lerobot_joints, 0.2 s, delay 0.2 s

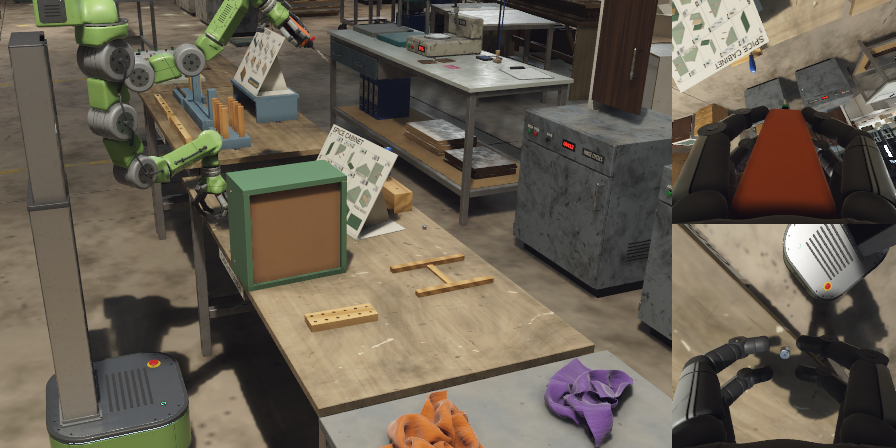R joints -36 0 8 90 139 121 36, 380 18 39, 0 0 -100, -75 66 0, 25, tips 19 -20 131, 18 20 130, -18 19 131, -18 -20 131. L joints 0 42 48 54 138 122 28, 752 198 576, 72 0 -70, 24 94 24, 34, tips 19 26 146, 18 -24 146, -18 -25 146, -18 26 146. Torso joints 830. Base. Camera -23 -2312 988, 31 87 -39, 94 -34 0
{"right_j1.pos": -35.8, "right_j2.pos": 0.0, "right_j3.pos": 8.1, "right_j4.pos": 89.6, "right_j5.pos": 138.7, "right_j6.pos": 120.6, "right_j7.pos": 35.7, "right_grip.pos": 19, "right_thumb_x.pos": 18.5, "right_thumb_y.pos": -20.4, "right_thumb_z.pos": 130.8, "right_index_x.pos": 18.4, "right_index_y.pos": 20.2, "right_index_z.pos": 130.4, "right_middle_x.pos": -18.4, "right_middle_y.pos": 19.4, "right_middle_z.pos": 130.6, "right_ring_x.pos": -18.4, "right_ring_y.pos": -20.0, "right_ring_z.pos": 130.6, "left_j1.pos": 0.0, "left_j2.pos": 41.9, "left_j3.pos": 48.0, "left_j4.pos": 54.5, "left_j5.pos": 138.0, "left_j6.pos": 122.0, "left_j7.pos": 28.2, "left_grip.pos": 27, "left_thumb_x.pos": 18.6, "left_thumb_y.pos": 26.0, "left_thumb_z.pos": 145.8, "left_index_x.pos": 18.4, "left_index_y.pos": -24.5, "left_index_z.pos": 146.0, "left_middle_x.pos": -18.4, "left_middle_y.pos": -25.0, "left_middle_z.pos": 145.9, "left_ring_x.pos": -18.4, "left_ring_y.pos": 26.1, "left_ring_z.pos": 145.9, "t1.pos": 830.0, "forward.pos": 0.0, "left.pos": 0.0, "turn_left.pos": 0.0}

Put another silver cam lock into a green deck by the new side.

{"right_j1.pos": -35.9, "right_j2.pos": 1.4, "right_j3.pos": 5.4, "right_j4.pos": 85.9, "right_j5.pos": 142.8, "right_j6.pos": 113.3, "right_j7.pos": 36.2, "right_grip.pos": 20, "right_thumb_x.pos": 18.5, "right_thumb_y.pos": -20.3, "right_thumb_z.pos": 130.9, "right_index_x.pos": 18.4, "right_index_y.pos": 20.5, "right_index_z.pos": 130.5, "right_middle_x.pos": -18.4, "right_middle_y.pos": 19.7, "right_middle_z.pos": 130.8, "right_ring_x.pos": -18.4, "right_ring_y.pos": -19.7, "right_ring_z.pos": 130.7, "left_j1.pos": -0.1, "left_j2.pos": 41.9, "left_j3.pos": 48.2, "left_j4.pos": 54.4, "left_j5.pos": 137.9, "left_j6.pos": 122.2, "left_j7.pos": 28.0, "left_grip.pos": 15, "left_thumb_x.pos": 18.7, "left_thumb_y.pos": -5.6, "left_thumb_z.pos": 131.9, "left_index_x.pos": 20.4, "left_index_y.pos": 18.5, "left_index_z.pos": 122.1, "left_middle_x.pos": -16.4, "left_middle_y.pos": 18.0, "left_middle_z.pos": 122.9, "left_ring_x.pos": -16.4, "left_ring_y.pos": -17.9, "left_ring_z.pos": 122.0, "t1.pos": 830.1, "forward.pos": -0.1, "left.pos": 0.0, "turn_left.pos": 0.0}
